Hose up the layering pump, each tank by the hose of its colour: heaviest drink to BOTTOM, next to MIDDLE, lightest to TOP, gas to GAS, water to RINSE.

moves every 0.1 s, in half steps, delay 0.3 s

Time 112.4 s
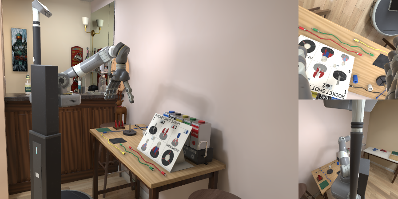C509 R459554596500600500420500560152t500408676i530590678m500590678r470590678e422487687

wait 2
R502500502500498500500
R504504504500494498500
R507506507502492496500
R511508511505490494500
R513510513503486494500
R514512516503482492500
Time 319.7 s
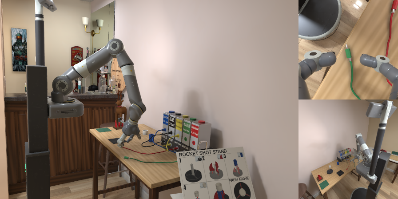C509 R470634611468591528543488589040t500467658i530623659m500531660r470625657e452484615

hold
R500500500
hold
R500504500t500505500i500502498m500496500
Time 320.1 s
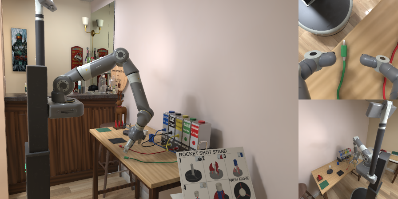C509 R473642613463590521530491595040t500467658i530623659m500531660r470625657e456493620

R502528496500502500500t500506500m500495500e513520491
R504552494m500495500e525544486
R502560494500502500500t500504500m500495500e525548490
R502552498m500495500e518540493
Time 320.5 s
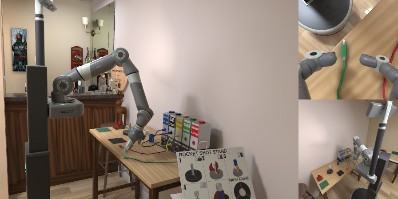C509 R473644612463591521531491595035t500470658i530622659m500528660r470625657e457494619

R500534500500502500500t500503499m500495500
R500520500t500503499m500495500
Rt500504499m500495500
Rm500495500
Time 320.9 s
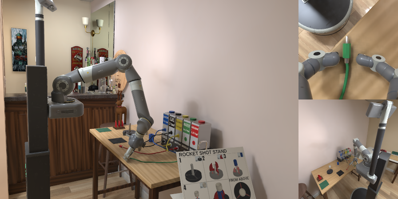C509 R474655612463590522532491594026t500473658i530622659m500522660r470625657e461504618

R498502500t500503500m500495500
Rt500503500m500495500
Rt500504500m500495500
Rm500495500
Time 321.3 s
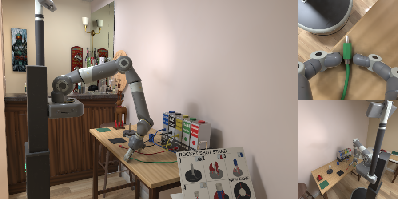C509 R474656612463590522532491594017t500477657i530622659m500517660r470625657e462505617

Rt500504500m500499500
Rt500503499i500502498m500494497r500498501
Rt500510495i500499501m500483490r500495504
Rt500516491i500495504m500473482r500493506
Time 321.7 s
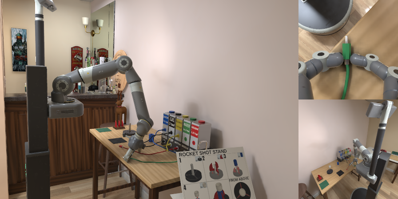C509 R474656612463590522532491594011t500479658i530622659m500513661r470625656e462505617

Rt500518489i500492506m500472480r500493506
Ri500491507m500472480r500493506
Rt500519489i500492506m500471480r500492506
Ri500492505
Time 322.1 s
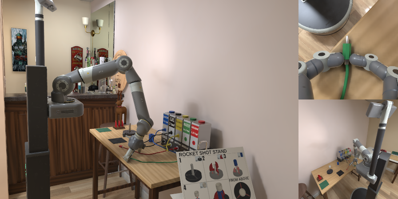C509 R474656612464590522532490594008t500480658i530617663m500512660r470623658e462504617

R497486486500502504500t500519488i500494504r500492506
R494466468501504508500t500520488i500495503m500470479r500492506
R501442460511518515500i500494503r500492506
R513424461521534521500i500495503r500492505
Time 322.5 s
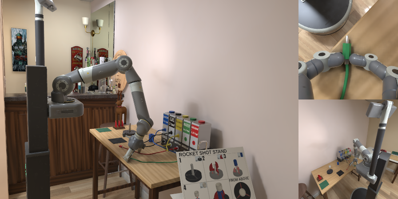C509 R473655611463590523533490594008t500481658i530607670m500512661r470619662e462504616

R526428474529546520500i500495502m500470478r500492505
R536444494533556516500i500495502r500492505e495502387
R541458511533560512500i500496502r500492505e493508395
R545466515532562508500i500495502r500492504e486504407
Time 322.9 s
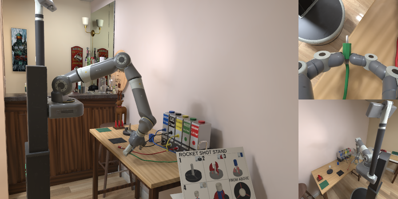C509 R476640604460581543555483582008t500481659i530602673m500512661r470609668e461500601

R549468511526564504500i500496502r500492504e479496416
R552470507522568501500r500492504
R552470505518570499500
R554472503514568497500
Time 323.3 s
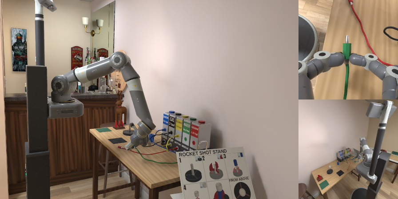C509 R486632607483567573586474544008t500481659i530596676m500512661r470600673e458499582

R556474502512568495500
R556474500508568497500
R554476498506568498500
R552478497504566498500
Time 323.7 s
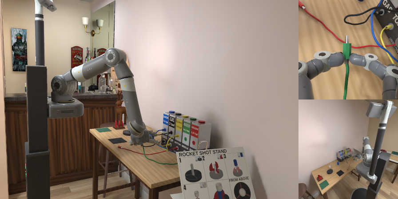C509 R499626608523558578595471493008t500481659i530595676m500512661r470595676e452494572

R550480495502562498500
R548482497502558498500
R548482497502554500500e498480528
R546484499502552502500
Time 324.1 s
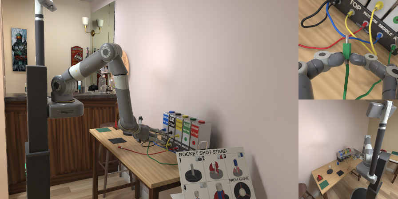C509 R512621607558555560581471449008t500481659i530595676m500512661r470594676e447487570

R550484501502550502500
R554486501502550502500
R566488508502550504500
R581490515505548508500
